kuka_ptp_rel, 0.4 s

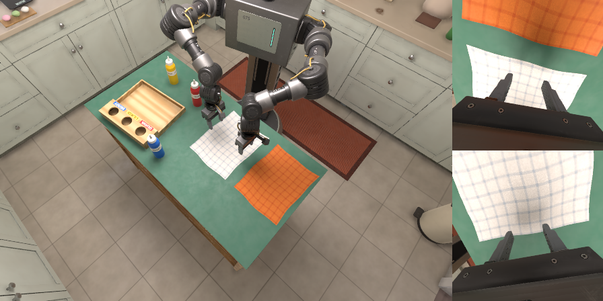R joints 111 0 -126 91 -47 18 -70, 541 -16 75, 4 12 -99, 96 -29 1, 60. L joints 105 15 -120 80 -67 19 48, 599 175 74, 0 0 -100, 96 -29 0, 61. Torso joints 726. Base. Camera 1132 336 1093, -41 -21 -89, -45 89 1

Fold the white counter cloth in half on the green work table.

R: PTP_REL {A1 -6.21, A2 0.25, A3 -0.58, A4 -1.23, A5 0.25, A6 -5.30, A7 -1.53}
L: PTP_REL {A1 -5.24, A2 -0.94, A3 -0.86, A4 -1.33, A5 2.98, A6 -4.44, A7 -0.39}
SET_torso({t1 1.0})
